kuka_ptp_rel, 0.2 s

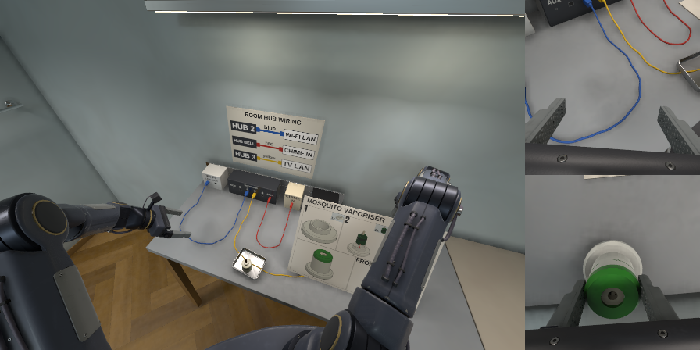R joints 45 50 -24 47 9 69 -26, 390 -700 99, -1 1 -100, 57 82 0, 58. L joints 2 46 -17 87 51 52 59, 568 159 132, 22 -67 -71, -95 -31 0, 107. Torso joints 546. Base. Camera 56 -24 768, 73 -19 -66, -25 -97 0

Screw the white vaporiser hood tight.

R: PTP_REL {A1 0.88, A2 2.09, A3 0.49, A4 -0.56, A5 0.31, A6 -1.94, A7 -0.44}
R: GRIP(49.4)
